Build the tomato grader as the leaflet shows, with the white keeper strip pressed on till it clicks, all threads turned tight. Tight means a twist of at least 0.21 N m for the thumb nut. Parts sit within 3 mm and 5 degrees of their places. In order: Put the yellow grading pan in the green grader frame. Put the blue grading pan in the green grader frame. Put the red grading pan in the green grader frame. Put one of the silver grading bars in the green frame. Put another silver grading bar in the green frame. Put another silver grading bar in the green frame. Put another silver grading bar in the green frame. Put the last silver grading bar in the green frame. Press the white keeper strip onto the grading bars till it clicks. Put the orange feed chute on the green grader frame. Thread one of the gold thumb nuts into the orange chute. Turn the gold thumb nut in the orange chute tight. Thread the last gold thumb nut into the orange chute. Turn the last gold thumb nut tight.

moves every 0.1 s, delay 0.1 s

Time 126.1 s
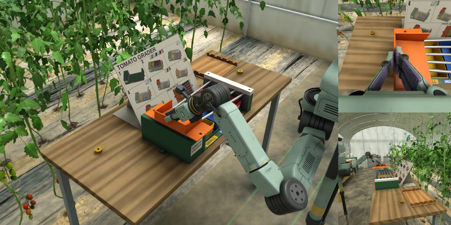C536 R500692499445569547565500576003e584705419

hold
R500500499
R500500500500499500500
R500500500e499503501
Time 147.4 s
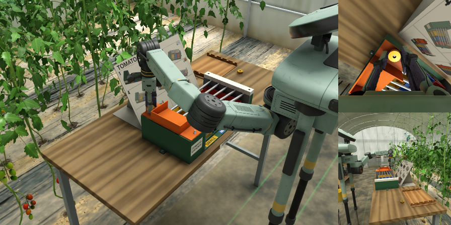C536 R481705536500600500494500600033e526657459

R500500500500443500500e500500500
R500500500500444500500e500500500
R500500500500444500500e499502500
R500500500500448500491
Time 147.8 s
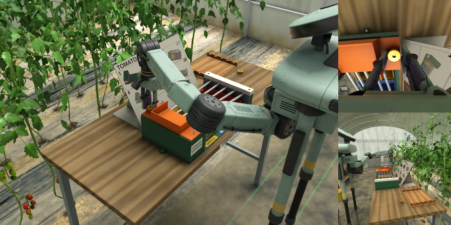C536 R481705537500600500422500563033e526658459

R500500500500466500500
R501500499
hold
hold
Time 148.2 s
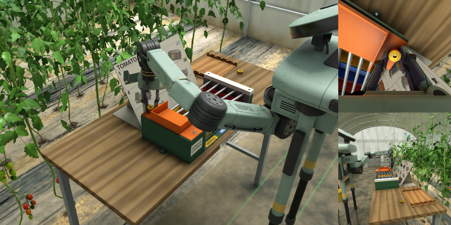C536 R481705536500600500402500518029e527656459

R499500500500500500494
hold
hold
R499500500500525500500e495511499
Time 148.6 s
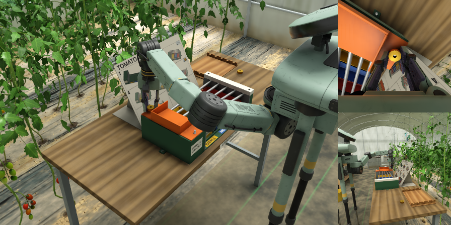C536 R481705536500600500402500518028e527656459

R500500500500549500500
R499500500500560500500
R499500500500562500500
R499500500500562500500
